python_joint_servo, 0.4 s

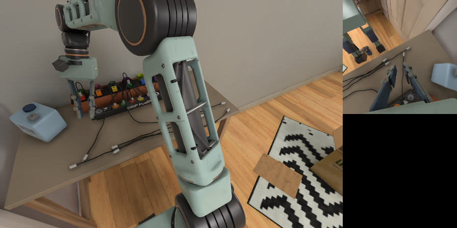R joints 1 29 24 78 8 86 33, 472 205 966, -30 24 -92, 27 95 16, 24. Torso joints 209. Base. Camera -7 100 1347, 63 -30 -71, -43 -90 0
arm.servo_j([0.023, 0.506, 0.415, 1.370, 0.142, 1.503, 0.583])
arm.gripper.move(0.024)
torso.move(0.209)
base.move(0.000, 0.000, 0.000)

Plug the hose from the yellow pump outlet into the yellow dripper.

arm.servo_j([-0.008, 0.600, 0.431, 1.377, 0.299, 1.578, 0.748])
